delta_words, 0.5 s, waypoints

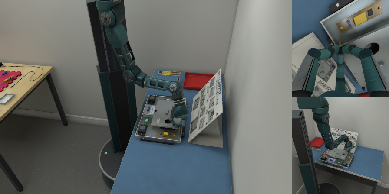R 150 974 964, 0 100 1, -35 -1 93, 9, tips 0 -13 152, 11 7 151, -10 6 151. Base. Camera 1043, -3 62 79, 100 5 0

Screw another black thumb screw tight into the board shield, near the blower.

R right 1 cw 67 tipleft 1 close 9t500508496i489493493m510494494 B500500500
